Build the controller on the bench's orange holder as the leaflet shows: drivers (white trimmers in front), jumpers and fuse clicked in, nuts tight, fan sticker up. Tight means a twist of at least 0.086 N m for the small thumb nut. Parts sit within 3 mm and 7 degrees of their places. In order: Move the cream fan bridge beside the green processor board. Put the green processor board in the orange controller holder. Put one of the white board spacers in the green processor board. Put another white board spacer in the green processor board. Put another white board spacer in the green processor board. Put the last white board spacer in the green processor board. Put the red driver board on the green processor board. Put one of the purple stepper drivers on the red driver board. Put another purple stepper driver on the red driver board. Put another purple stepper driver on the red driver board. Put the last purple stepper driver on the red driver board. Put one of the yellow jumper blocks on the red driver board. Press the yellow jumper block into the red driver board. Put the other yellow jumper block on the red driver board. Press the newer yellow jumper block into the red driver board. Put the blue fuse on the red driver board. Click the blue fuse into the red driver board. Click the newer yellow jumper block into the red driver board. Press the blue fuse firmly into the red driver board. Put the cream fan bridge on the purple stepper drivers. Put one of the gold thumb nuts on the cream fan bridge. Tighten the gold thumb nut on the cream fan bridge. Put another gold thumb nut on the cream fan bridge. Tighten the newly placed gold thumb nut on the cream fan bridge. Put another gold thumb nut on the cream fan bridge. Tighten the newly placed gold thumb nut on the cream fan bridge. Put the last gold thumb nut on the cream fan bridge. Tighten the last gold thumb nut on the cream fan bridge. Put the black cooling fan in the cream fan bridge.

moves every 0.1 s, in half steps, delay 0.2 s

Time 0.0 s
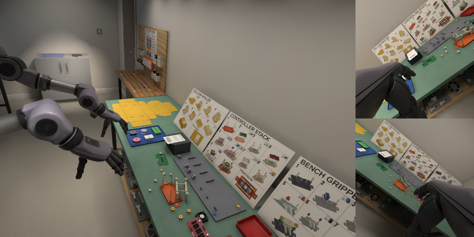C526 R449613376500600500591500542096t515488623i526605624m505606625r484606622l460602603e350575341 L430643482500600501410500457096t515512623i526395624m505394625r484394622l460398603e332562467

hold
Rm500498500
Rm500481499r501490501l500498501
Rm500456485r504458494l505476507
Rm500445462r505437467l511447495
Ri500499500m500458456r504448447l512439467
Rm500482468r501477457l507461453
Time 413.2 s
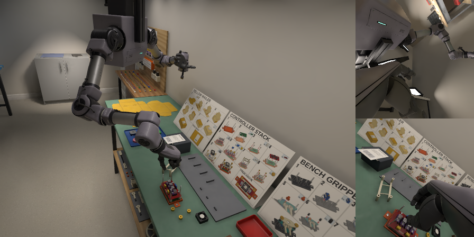C526 R503649428501600502589498546022t515529624i522566626m505566625r489540565l473537559e412597453 L519564564550482415583539540096t515512623i526395624m505394625r484394622l460398603e473585682

R501516496i499494500m500495500
R500510500t500504500i499493499m500495500
Rt500504500i499493499m500495500
Rt500504500i499494500m500495500
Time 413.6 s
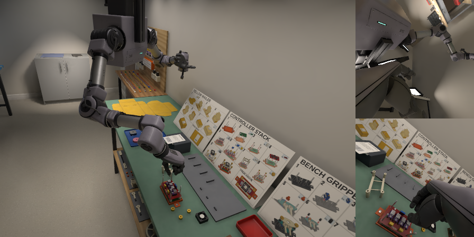C526 R506651423501600501591498542010t515534624i521559626m505559625r489540566l473538560e417598454 L519564564550482415583539540096t515512623i526395624m505394625r484394622l460398603e473585682

Rt500504500m500495500
Rt500505500m500496500
Rt500505500
Rt500503499i500497499m500498499
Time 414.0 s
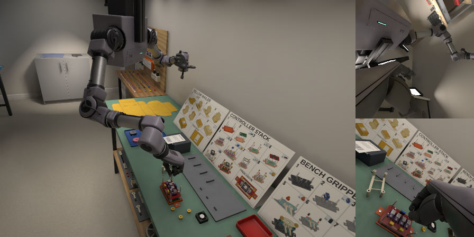C526 R506651423501600501591499542000t515539624i521552626m505553625r489540566l473538560e417598454 L519564564550482415583539540096t515512623i526395624m505394625r484394622l460398603e473585682

Rt500498500i500503501m500498498
Rt499485502i501515503m500491487
Rt499465502i504539502m500487469
Rt501461501i504542499m500492461
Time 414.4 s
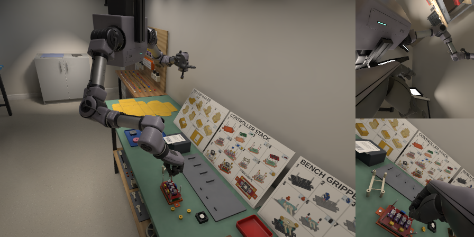C526 R506651423501600501591499542000t515540625i521552626m505550625r489540566l473538560e417598454 L519564564550482415583539540096t515512623i526395624m505394625r484394622l460398603e473585682

Rt501463497i503532497m500502465
Rt501476496i502519496
Ri501513497
Rm500502497
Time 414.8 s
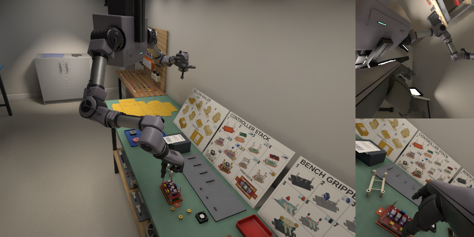C526 R506651423501600501591499542050t515500626i525592628m505539583r489540566l473538560e417598454 L519564564550482415583539540096t515512623i526395624m505394625r484394622l460398603e473585682

hold
hold
hold
R499500508498500496500t500508502i500494501
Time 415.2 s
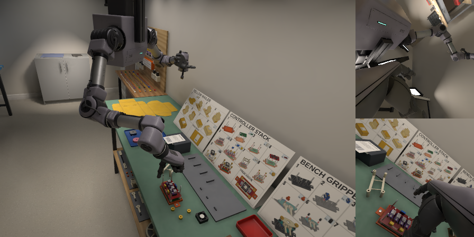C526 R506651423501600501591499542071t515488623i526604625m505544574r489540566l473538560e417598454 L519564564550482415583539540096t515512623i526395624m505394625r484394622l460398603e473585682

R498500516495498495500t500512502i499491501
R495502529491494491500t500514501i499489501
R495502539484492484500t500512500i499490500
R491502558479490478500t500510500i499489500
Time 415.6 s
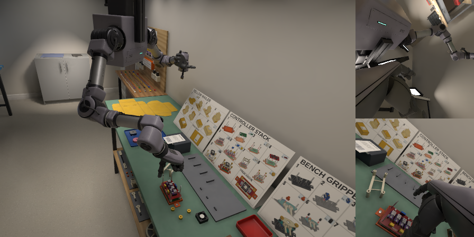C526 R506651425503600499590497543063t515494624i525599626m505544574r489540566l473538560e415598455 L519564564550482415583539540096t515512623i526395624m505394625r484394622l460398603e473585682

R489502572476488473500t499510500i499489500
R489502578476486469500t500511500i499489500
R490506582476486467500t500511500i499489500
R488512584476486465500t500510500i499489500
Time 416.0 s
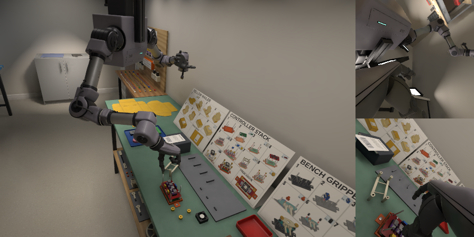C526 R505651436519597485586491550041t515508625i524585626m505544574r489540566l473538560e402601461 L519564564550482415583539540096t515512623i526395624m505394625r484394622l460398603e473585682

R488518582476486465500t500508500i499489500
R490526580478486464500t500507500i499489500
R490538580477486462500t500508500i500494500
R490548580479486462500t500503500i500495500
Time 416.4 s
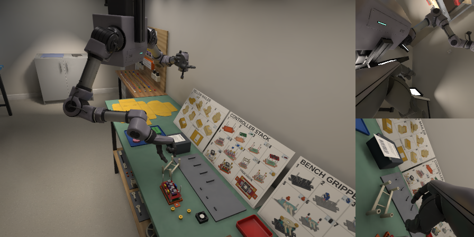C526 R503653453544585472577481561022t515520625i523572626m505544574r489540566l473538560e389607476 L519564564550482415583539540096t515512623i526395624m505394625r484394622l460398603e473585682

R489550572482486468500t500504500
R493544557485488474500t500502499i500496499
R495534543489490477500t500508498i499492497m500500499r500501499l500500498
R496524531494492485500t500502500i500501500m500499500r500501500l500500499
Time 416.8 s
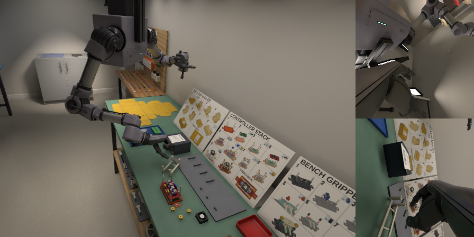C526 R502662470568565465564473572013t515526625i522564626m505544574r489540566l473538560e382610493 L519564564550482415583539540096t515512623i526395624m505394625r484394622l460398603e473585682

R498514518497494490500i500503501
R501506508m500500501r500500501l500500501
hold
hold
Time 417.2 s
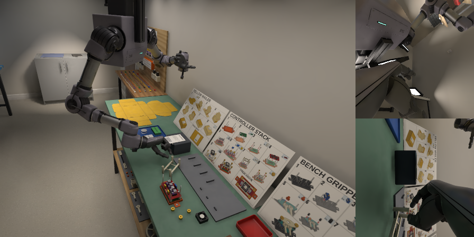C526 R501667477577553465557470577007t515530624i522562625m505543574r489541566l473538559e382610495 L519564564550482415583539540096t515512623i526395624m505394625r484394622l460398603e473585682

R508512499
R518522500502498500500
R520520500502498500500
R514514498t500503500i500498500
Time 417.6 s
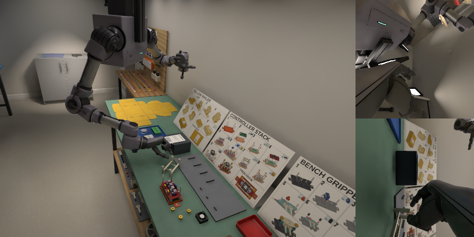C526 R502668477577553465556470577009t515529625i522563626m505544575r489540566l473538559e383610494 L519564564550482415583539540096t515512623i526395624m505394625r484394622l460398603e473585682

R508510499t500506500i500495500
R504506498t500506500i500494500
Rt500505500i500494500
Rt500505500i500494500
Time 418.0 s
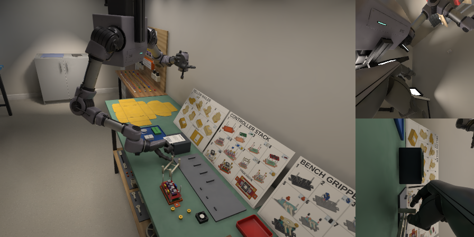C526 R505671477578553466555469577006t515532625i522562626m505544575r489540566l473538560e388612494 L519564564550482415583539540096t515512623i526395624m505394625r484394622l460398603e473585682

R500500500t500501499i500497499
Rt501509497i499491496m500500498r500500499l500500499
Rt502516494i499484493m500500497r500500497l500500497
R500490500t503521492i499481491m500500497
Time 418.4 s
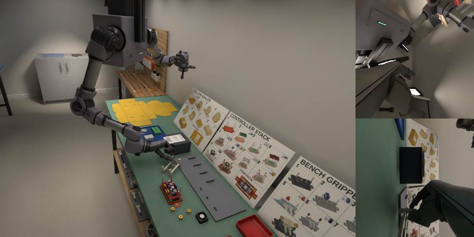C526 R506672477578553466555469577000t515535625i521557627m505544575r489540566l473538560e388612494 L519564564550482415583539540096t515512623i526395624m505394625r484394622l460398603e473585682

R500476500502500502500m500500497r500500497
R500464498505502509500t504517494i499485493m500500497r500500497l500500498
R501456496508506517500t502508497i499492497m500500497r500500497l500500498
R503464492516512528500t503510496i499490495m500500497r500500497l500500498
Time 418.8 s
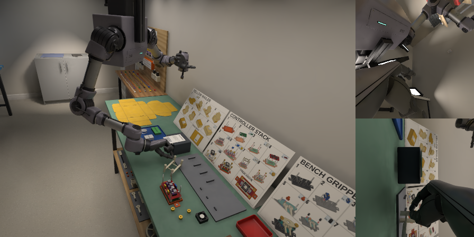C526 R506669477577554467555469577000t514543622i521550623m505544571r489540563l473538557e387612495 L519564564550482415583539540096t515512623i526395624m505394625r484394622l460398603e473585682

R503478488523518539500t501497502i500504502m500500505r500500505l500500504
R502488484530522549500t501499502i500501502
R504492479534524550500i500501502r500500505
R503494477541524551500t501503501i500497501
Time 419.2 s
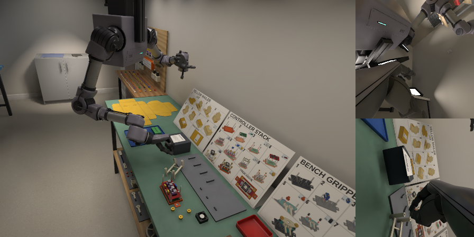C526 R505663475562572469566473570000t514542623i521550623m505544569r489540561l473537555e388613501 L519564564550482415583539540096t515512623i526395624m505394625r484394622l460398603e473585682

R503496477543524551500t502507498i500493497m500500499r500500499
R502498482533518538500t503516494i499485493m500500497r500500497l500500498
R501498492516510518500t502511496i499489496
Rt502504499i500496499m500500497r500500497l500500497
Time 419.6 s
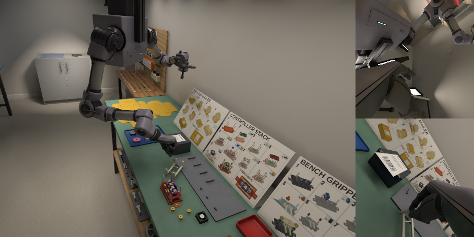C526 R504663471526596487585484550000t514541625i521551626m505544574r489540566l473538559e399616496 L519564564550482415583539540096t515512623i526395624m505394625r484394622l460398603e473585682

R498500502500500500500t502503499i500497499m500500497r500500497
R500500500t502503499m500500497l500500498
Rr500501498l500501498
R500500500
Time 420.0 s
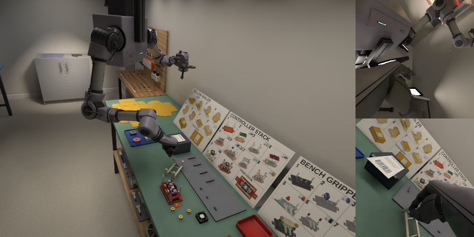C526 R504663471518598493588487545000t514542624i521551626m505544570r489540562l473538556e401616493 L519564564550482415583539540096t515512623i526395624m505394625r484394622l460398603e473585682

Ri500497499
hold
Rt501503498
Rr500500501
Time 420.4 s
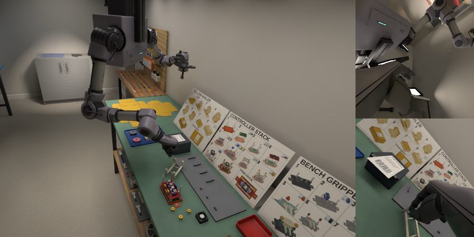C526 R504663471518598492588487545000t514542624i521551625m505544568r488541560l473539555e401616493 L519564564550482415583539540096t515512623i526395624m505394625r484394622l460398603e473585682

hold
hold
hold
hold
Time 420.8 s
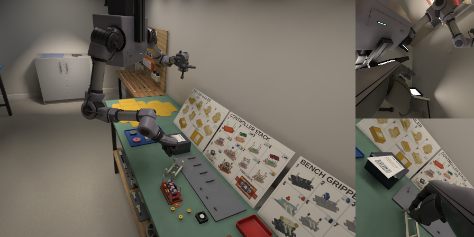C526 R504663471518598492588487545000t514541623i521551625m505544568r488541561l473539554e401616493 L519564564550482415583539540096t515512623i526395624m505394625r484394622l460398603e473585682

hold
R502500500500506500500i500498499
R504500498500514500500t501497501i501504501m500500501l500500501
R505500495498526502500t501482502i502520503m500500504r500499503l500499503
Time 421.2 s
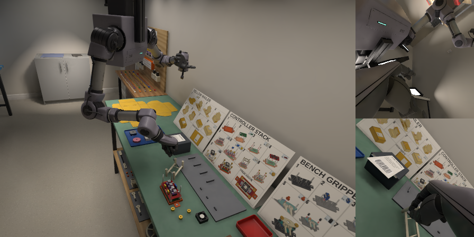C526 R504663471518598492588487546000t514541623i521551625m505544568r488541561l473539554e401616493 L519564564550482415583539540096t515512623i526395624m505394625r484394622l460398603e473585682

R507500491498538502500t501470501i503529501m500500506r500499505l500499504
R511500491498548502500t500471500i502528500l500499504
R513500488496556502500t500482499i502517498
R514500486496562502500
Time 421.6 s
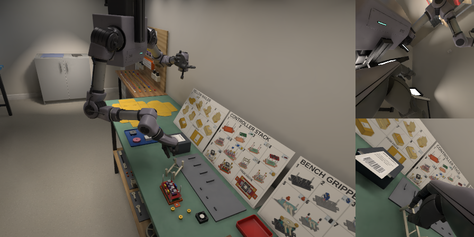C526 R505663469515598489595488529014t515526625i522567628m505544572r489540563l473538557e402617499 L519564564550482415583539540096t515512623i526395624m505394625r484394622l460398603e473585682

R514500486496564502500
R514506486496562502500t501500500i500500499
R516512486496560502500i500499500
R515524488496554502500
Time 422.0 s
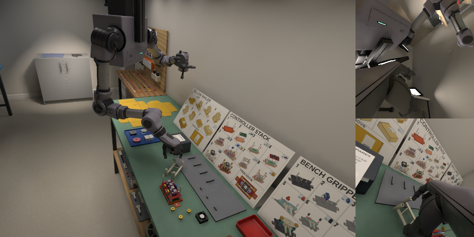C526 R507663466507598483599491486040t514509624i524584626m505544574r489540566l473537559e409619514 L519564564550482415583539540096t515512623i526395624m505394625r484394622l460398603e473585682

R511532491498544502500
R507528493498530502500
R505518493498518502500
R504508498
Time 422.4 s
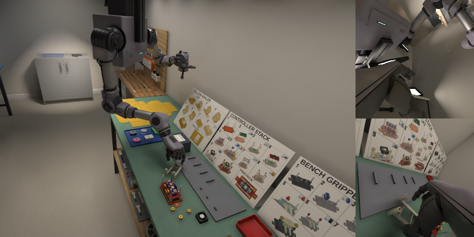C526 R510668463498598481586492449039t515509624i524583626m505544574r489540566l473537559e418619522 L519564564550482415583539540096t515512623i526395624m505394625r484394622l460398603e473585682

R500504500500504500500
hold
hold
R500500502498498502500
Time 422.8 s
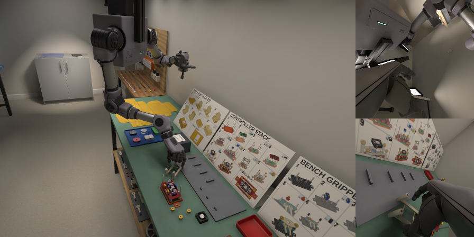C526 R510670463496598481581492442039t515509624i524583626m505544574r489540566l473537559e421618522 L519564564550482415583539540096t515512623i526395624m505394625r484394622l460398603e473585682

hold
R500500502498500502500
hold
hold
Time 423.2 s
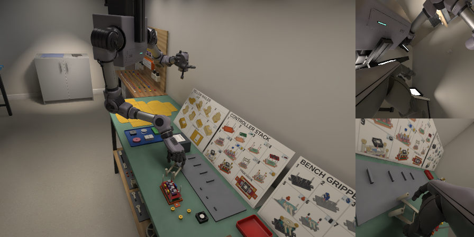C526 R510670463495598481581493442039t515509624i524583626m505544574r489540566l473537559e421618522 L519564564550482415583539540096t515512623i526395624m505394625r484394622l460398603e473585682

R504514500
R510524501
R510524501
R504518501i500499500
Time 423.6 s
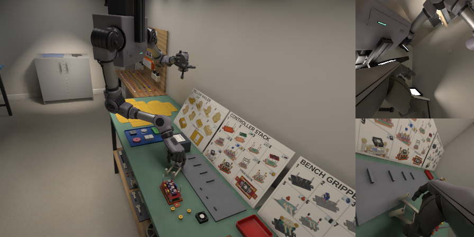C526 R511671463494598480581493442039t515509624i524583626m505544574r489540566l473537559e422618522 L519564564550482415583539540096t515512623i526395624m505394625r484394622l460398603e473585682

R500514500t500504500i500496500
R500508500i500496500
Ri500495500
R500502500t500503500i500495500
